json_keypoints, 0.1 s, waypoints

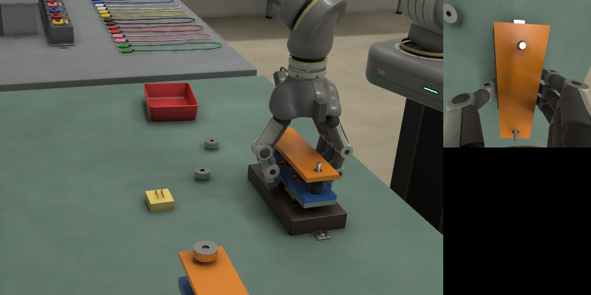R 504 95 62, -2 0 -100, -95 31 2, 63, tips 0 -46 176, 30 41 178, 0 41 178, -30 40 178. Camera 1179 768 552, -54 -72 -43, -81 58 5
{"arm": {"points": [507.3, 94.1, 182.1, 543.9, 81.7, 61.1, 464.8, 107.4, 63.2], "thumb": [0.0, -45.6, 176.0], "index": [30.3, 40.9, 178.2], "middle": [0.0, 40.9, 178.3], "ring": [-30.3, 40.3, 178.3]}}

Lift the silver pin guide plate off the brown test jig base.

{"arm": {"points": [507.4, 94.1, 180.0, 532.1, 85.6, 59.3, 476.8, 103.6, 60.8], "thumb": [0.0, -37.5, 176.1], "index": [30.3, 32.7, 178.3], "middle": [0.0, 31.6, 178.4], "ring": [-30.3, 34.1, 178.4]}}
